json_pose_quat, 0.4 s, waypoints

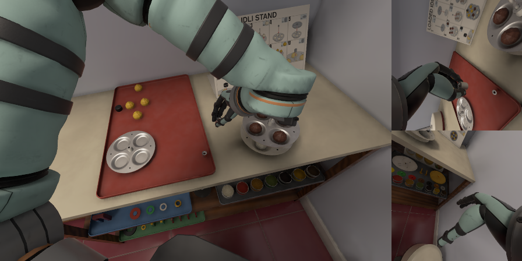R 303 -409 72, -7 7 -100, 100 -2 -7, 81, tips 13 -10 103, 18 89 104, 3 90 105. L 450 103 185, -20 39 -90, -88 -47 -1, 6, tips 13 -28 104, 20 -51 105, 5 -42 104. Base. Head 22 41. Camera 177 29 508, 55 28 -79, 36 -93 -8
{"right": {"position": [0.303, -0.409, 0.072], "rotation": [0.047, -0.713, -0.699, 0.001], "gripper": 0.081, "thumb": [0.013, -0.010, 0.103], "index": [0.018, 0.089, 0.104], "middle": [0.003, 0.090, 0.105]}, "left": {"position": [0.450, 0.103, 0.185], "rotation": [0.118, -0.836, 0.502, 0.189], "gripper": 0.006, "thumb": [0.013, -0.028, 0.104], "index": [0.020, -0.051, 0.105], "middle": [0.005, -0.042, 0.104]}, "base": [0.000, 0.000, 0.000], "head": [0.381, 0.720]}

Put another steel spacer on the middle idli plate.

{"left": {"position": [0.507, 0.028, 0.218], "rotation": [0.160, -0.689, 0.691, 0.149], "gripper": 0.000, "thumb": [0.014, -0.033, 0.103], "index": [0.019, -0.046, 0.103]}}
